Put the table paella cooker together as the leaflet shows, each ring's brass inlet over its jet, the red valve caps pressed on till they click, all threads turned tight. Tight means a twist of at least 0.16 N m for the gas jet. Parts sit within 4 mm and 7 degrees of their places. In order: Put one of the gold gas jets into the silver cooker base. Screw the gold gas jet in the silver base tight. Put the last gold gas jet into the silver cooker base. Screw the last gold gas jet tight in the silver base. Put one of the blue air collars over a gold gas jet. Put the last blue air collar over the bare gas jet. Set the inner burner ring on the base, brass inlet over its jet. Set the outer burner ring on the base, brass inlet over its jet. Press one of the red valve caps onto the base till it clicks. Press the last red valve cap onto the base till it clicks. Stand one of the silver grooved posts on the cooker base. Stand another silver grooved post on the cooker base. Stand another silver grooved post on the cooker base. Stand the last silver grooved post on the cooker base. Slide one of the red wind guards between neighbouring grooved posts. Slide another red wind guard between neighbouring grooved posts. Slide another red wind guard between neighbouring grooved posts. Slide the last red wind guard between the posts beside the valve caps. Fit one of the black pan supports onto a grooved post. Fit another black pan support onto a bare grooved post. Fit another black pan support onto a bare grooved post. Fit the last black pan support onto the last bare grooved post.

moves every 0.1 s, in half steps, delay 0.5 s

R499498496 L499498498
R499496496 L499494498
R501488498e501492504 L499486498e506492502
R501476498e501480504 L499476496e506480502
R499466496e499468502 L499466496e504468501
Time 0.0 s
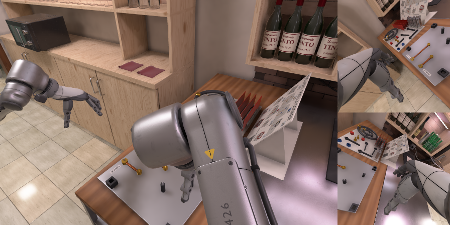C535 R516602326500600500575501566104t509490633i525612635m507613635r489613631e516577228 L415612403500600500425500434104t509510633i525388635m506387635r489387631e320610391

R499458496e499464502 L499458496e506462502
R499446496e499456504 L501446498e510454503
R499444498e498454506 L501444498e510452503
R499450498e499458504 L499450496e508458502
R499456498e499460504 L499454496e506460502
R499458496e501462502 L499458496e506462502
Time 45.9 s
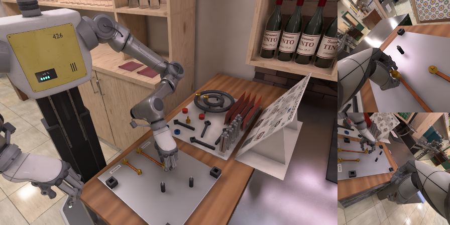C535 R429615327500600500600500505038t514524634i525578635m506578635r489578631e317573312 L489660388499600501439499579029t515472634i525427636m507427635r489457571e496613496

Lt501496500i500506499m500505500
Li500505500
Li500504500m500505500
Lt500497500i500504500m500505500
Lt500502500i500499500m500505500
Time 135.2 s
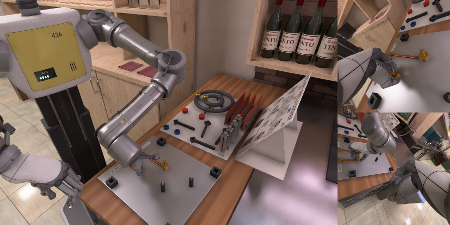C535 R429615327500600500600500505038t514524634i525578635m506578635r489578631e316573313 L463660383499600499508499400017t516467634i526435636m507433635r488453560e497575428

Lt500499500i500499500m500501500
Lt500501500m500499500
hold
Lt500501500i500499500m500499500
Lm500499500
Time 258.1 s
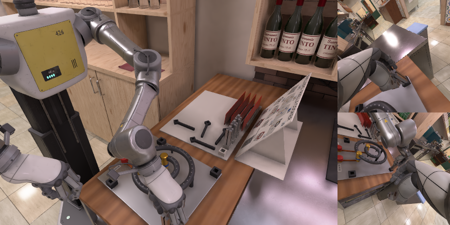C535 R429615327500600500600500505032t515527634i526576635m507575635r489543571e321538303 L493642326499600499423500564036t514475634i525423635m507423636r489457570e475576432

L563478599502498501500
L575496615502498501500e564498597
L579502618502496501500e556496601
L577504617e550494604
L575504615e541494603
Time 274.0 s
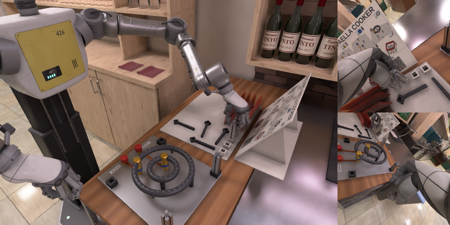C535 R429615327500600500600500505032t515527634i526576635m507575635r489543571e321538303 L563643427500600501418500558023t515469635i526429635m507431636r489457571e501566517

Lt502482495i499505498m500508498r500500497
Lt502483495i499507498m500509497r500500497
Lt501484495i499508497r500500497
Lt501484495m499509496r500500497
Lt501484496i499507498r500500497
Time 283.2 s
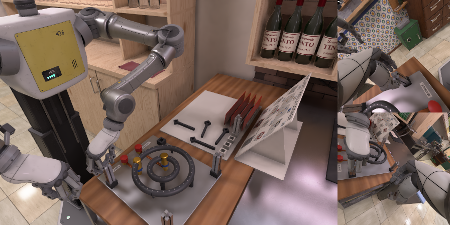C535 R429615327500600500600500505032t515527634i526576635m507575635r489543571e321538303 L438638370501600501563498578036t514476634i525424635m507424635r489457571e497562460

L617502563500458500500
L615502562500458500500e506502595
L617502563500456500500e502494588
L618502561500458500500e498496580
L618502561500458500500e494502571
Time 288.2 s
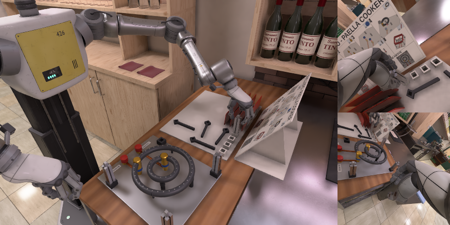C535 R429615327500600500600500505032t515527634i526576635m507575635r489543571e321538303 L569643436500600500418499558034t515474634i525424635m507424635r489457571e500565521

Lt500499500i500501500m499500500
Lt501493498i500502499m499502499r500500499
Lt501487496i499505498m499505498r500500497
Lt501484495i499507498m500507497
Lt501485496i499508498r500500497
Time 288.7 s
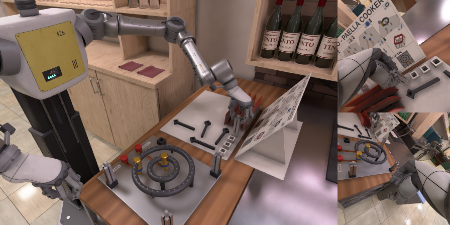C535 R429615327500600500600500505032t515527634i526576635m507575635r489543571e321538303 L569643436500600500418500558022t515468635i525430636m507430635r489457571e500565521

Lt501485496m500508497r500500497
Lt501486496r500500497
Lt501485496i499508498r500500497
L498494501t501485496r500499497
L498476501t501485496r500499497
L494456500500502500500t501485495r500499497
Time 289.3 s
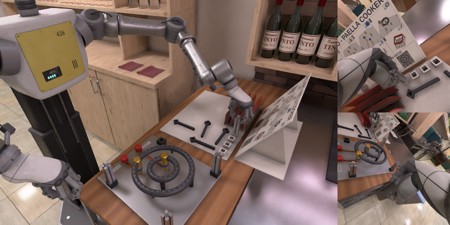C535 R429615327500600500600500505032t515527634i526576635m507575635r489543571e321538303 L569643436500600500418500558019t516466634i525431635m507431635r489457568e500565521

L471446498500514500500t501485495r500499498
L443452496500530500500t501485495e496458528
L413468492500546500500t501485495r500498499e492460535
L391486490500558500500t501485496e494464529
L377498486499566502500t501485496
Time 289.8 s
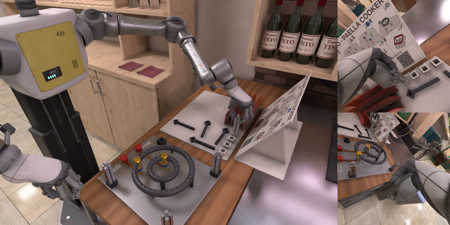C535 R429615327500600500600500505032t515527634i526576635m507575635r489543571e321538303 L569642436500600501418499558019t516467634i526431635m507431635r489456563e500565522

L377498486499568502500t501485496
L375498485499566502500t501485495
L375498485499566502500t500485495
L375496485501568502500t500485495
L373498487501568502500t500485496
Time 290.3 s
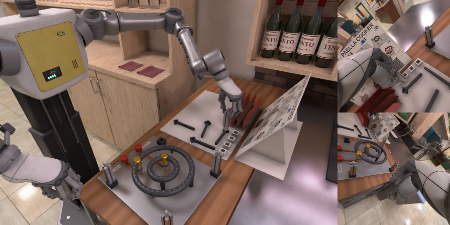C535 R429615327500600500600500505032t515527634i526576635m507575635r489543571e321538303 L553633435501600501439500579019t516466634i526431635m507431635r489454561e499555530

L373496485501568502500t500485496
L375498485501566504500t500485496e511490468
L381498487501564504500t500485495e514496465
L389498487501560502500t500485495e513506460
L409498491499548502500t500485495e512510466
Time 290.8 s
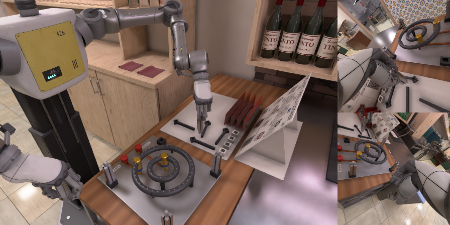C535 R429615327500600500600500505032t515527634i526576635m507575635r489543571e321538303 L523633431502600500492500600019t516466634i526431635m507431635r489453560e498548533

L429506494501536502500t500485496e511514470
L455504496499524502500t500485496e508510473
L475510499499514502500t500485496
L489508501t500485495
L496504501t500485495
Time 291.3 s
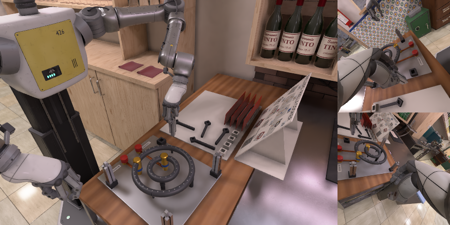C535 R429615327500600500600500505032t515527634i526576635m507575635r489543571e321538303 L493632426502600500547499588019t516466634i526431635m507431635r489453560e500545527

Lt500485495
Lt500485496
Lt500485496
Lt500485496
Lt500485496m500507498
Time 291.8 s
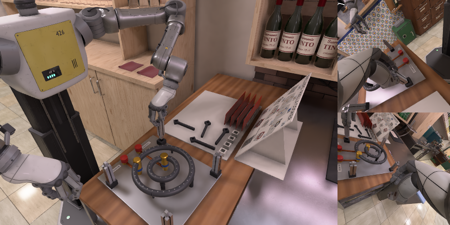C535 R429615327500600500600500505032t515527634i526576635m507575635r489543571e321538303 L483634425501600500563500577019t516467634i526431635m507431635r489453560e501548523

Lt500485495
Lt500485495
Lt500485495m499507497
Lt500486496
Lt500486496
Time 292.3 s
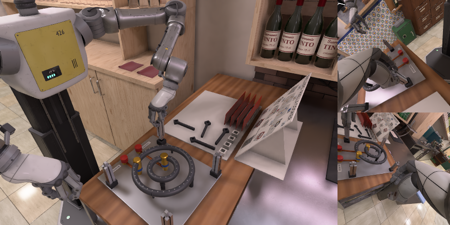C535 R429615327500600500600500505032t515527634i526576635m507575635r489543571e321538303 L483635425500600500563500578019t516467634i526431635m507431635r489453560e501548523

L499498504t500486496i499508497
Lt500485495
Lt500485495
Lt500485496
Lt500485496
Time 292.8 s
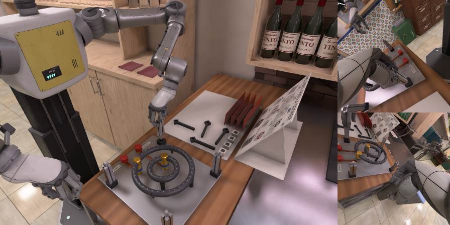C535 R429615327500600500600500505032t515527634i526576635m507575635r489543571e321538303 L483635425500600500563500578019t516466634i526431635m507431635r489453560e501548523

Lt500485496
L499502504t500485495
L497506503499502498500t500485495
L497508503497502497500t500485495
L497508503t499485496
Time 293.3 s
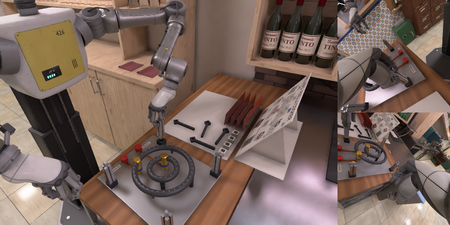C535 R429615327500600500600500505032t515527634i526576635m507575635r489543571e321538303 L483635425500600500563500578019t516467634i526431635m507431635r489453560e501548523

L497510503t499485496
L497512503t499485496
L499510502t499485495
L499510504t499485495
L497508503t499485495
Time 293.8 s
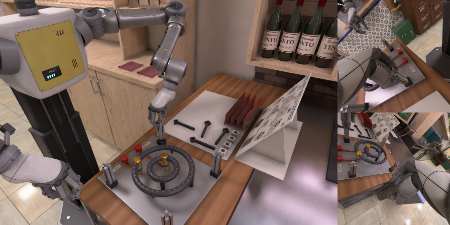C535 R429615327500600500600500505032t515527634i526576635m507575635r489543571e321538303 L483636425501600499564500577019t516467634i526431635m507431635r489453560e501549523

L496508505t499485495
L499508504t499485495
L499510504t499485496
L499510504t499485495
L499508504t499485495
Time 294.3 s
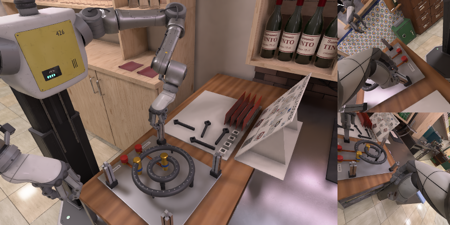C535 R429615327500600500600500505032t515527634i526576635m507575635r489543571e321538303 L483639425502600499564500577019t516467634i526432635m507432635r489453560e501551523

Lt499485496
Lt499485496
Lt499485496
Lt499485496
L499498502t499485496
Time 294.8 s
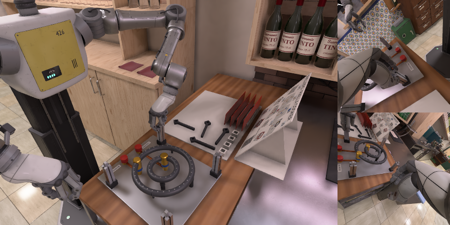C535 R429615327500600500600500505032t515527634i526576635m507575635r489543571e321538303 L483642426502600498564500577019t516467634i526432635m507432635r489453560e501553523

Lt499485496
Lt499485495
Lt499485495
Lt499485495
Lt499485496
Lt499485496
Lt499485496
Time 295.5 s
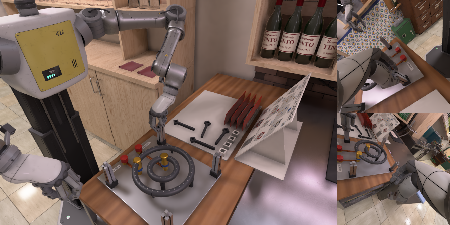C535 R429615327500600500600500505032t515527634i526576635m507575635r489543571e321538303 L483642426502600498564500577019t516467634i526432635m507432635r489453560e501553523

Lt499488497i499506499m500505498
Lt500495499i500502500m500502500
Lt500501500i500499500m500499500
hold
Lt500501500
Li500499500m500499500
Lt500502500i500497500m500497500
Lt499506500i500493500m500493500r500501503
Lr500502506
Lr500503507
Lr500502506
Lr500501505
L498496501
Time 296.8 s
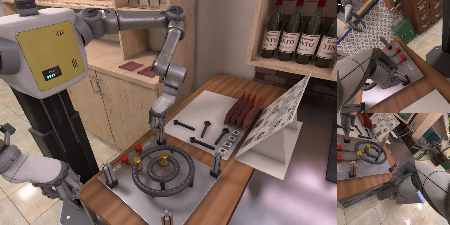C535 R429615327500600500600500505032t515527634i526576635m507575635r489543571e321538303 L483642426502600499564500577026t515470634i526428635m507428635r489453561e501553523

L497486503
L499474504
L499466504
L499464502
L499470502
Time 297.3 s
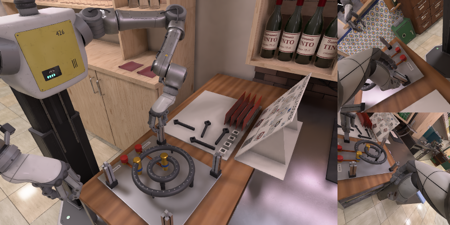C535 R429615327500600500600500505032t515527634i526576635m507575635r489543571e321538303 L483642426502600499564500577036t514475634i526423635m507423635r489457570e501553523

L499480502
L498488501
L498492501
hold
L499496504
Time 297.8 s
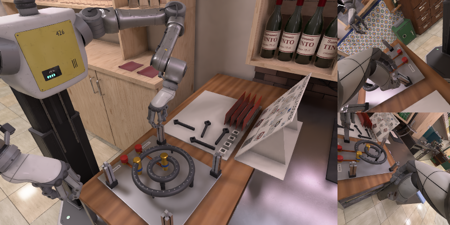C535 R429615327500600500600500505032t515527634i526576635m507575635r489543571e321538303 L483635426502600498564500577036t514475634i526423635m507423635r489457571e501550524

hold
hold
hold
L514488508498494499500t501496500i500502500m500503500
L535478514498486499500t501493500i500505500m500506500
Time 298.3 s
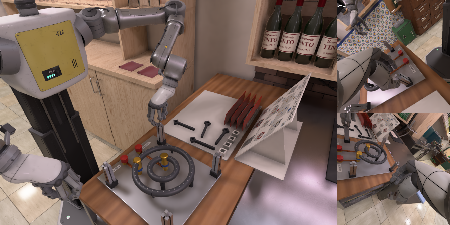C535 R429615327500600500600500505032t515527634i526576635m507575635r489543571e321538303 L483633426502600499564500577036t514475634i526423635m507423635r489457571e501548525

L567484527500472500500t501495500i500509500m500509500
L593500537500460500500t501495500i500509500m500505500e485488537
L615512547500452500500t501496500i500504500m500505500e486494535
L625514550500450500500i500503500e487498532
L629512551500448500500t500498499i500501500m500501500e488498528
L627516551500448500500t500493498i499504499m500503499r500500499
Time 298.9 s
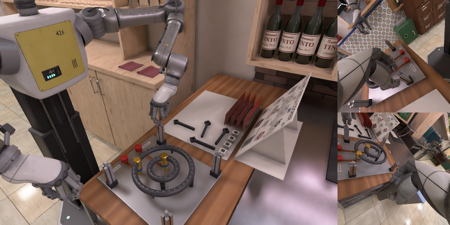C535 R429615327500600500600500505032t515527634i526576635m507575635r489543571e321538303 L486631427502600498560501580030t515472634i526425635m507426635r489457571e500546528

L629512549501446498500t500499500i499500500m500501500r500500501
L629514551501446498500t500496499i500502499m500503499r500500499
L629514551501446498500t500492498i500504499m500504499r500500497
L629514551500446500500t500501500i500498500m500499500r500500501e509508482
L629512549501446498500t500499500i500500501m500501500r500500501
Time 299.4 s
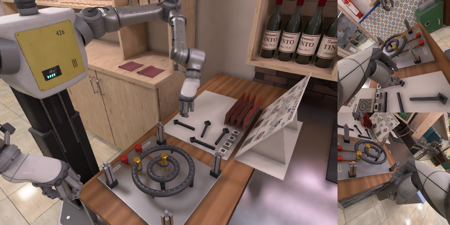C535 R429615327500600500600500505032t515527634i526576635m507575635r489543571e321538303 L515633438501600499524501597016t516466634i526434635m507434635r489457571e496544537

L629512549501446498500t499506502i500497501m500497501r500500502
L628514549501448498500
L628514549501448498500
L626512548501448498500
L618512544501450496500e522534431
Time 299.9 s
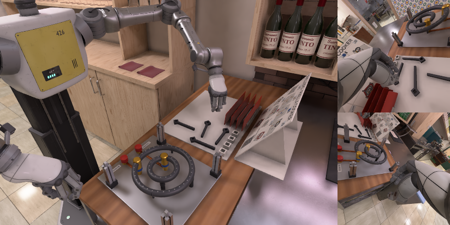C535 R429615327500600500600500505032t515527634i526576635m507575635r489543571e321538303 L548636451500600499477500597005t517458632i525437634m507437634r489457569e496547538

L598512536501458496500e520534429
L575510528501468496500
L545512519501480498500
L522512510502488499500
L508510502
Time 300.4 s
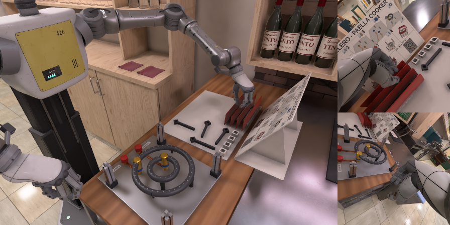C535 R429615327500600500600500505032t515527634i526576635m507575635r489543571e321538303 L581640463499600499436500577014t516464634i525434635m507434635r489457571e499553529

L502506501
hold
L496500501501500498500
hold
hold
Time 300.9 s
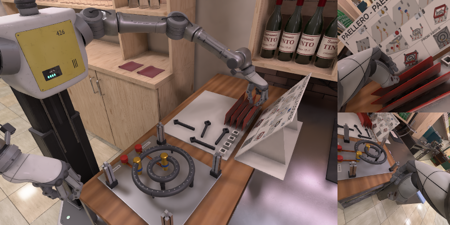C535 R429615327500600500600500505032t515527634i526576635m507575635r489543571e321538303 L598643470499600499419500559014t516464634i525434635m507434635r489457571e502560516

hold
hold
hold
L496496499
hold
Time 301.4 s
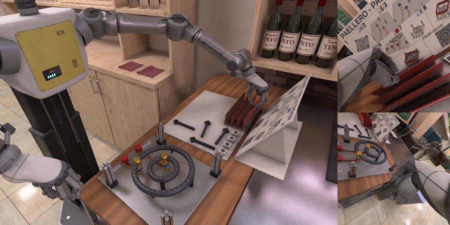C535 R429615327500600500600500505032t515527634i526576635m507575635r489543571e321538303 L598645470500600500419500558014t516464634i525434635m507434635r489457571e502561515

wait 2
L496510501
L496520501
L496524501
L496520501
L498516501
L498510501
L496506501
L496506499
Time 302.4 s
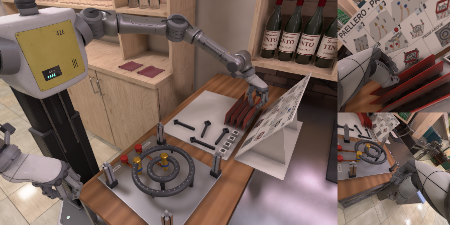C535 R429615327500600500600500505032t515527634i526576635m507575635r489543571e321538303 L598646470500600500419500558014t516464634i525434635m507434635r489457571e502562514

hold
L496500501
hold
hold
Lt500498500m500501500
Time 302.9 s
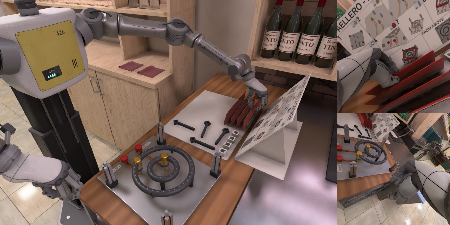C535 R429615327500600500600500505032t515527634i526576635m507575635r489543571e321538303 L599651470500600500419500558014t516464634i525434635m507434635r489457571e502566512

Lt501495500i500504500m500504500
hold
Lt501495500i500504500m500504500
Lt500501500i500504500m500504500
Li500504500m500504500
Li500504500m500505500
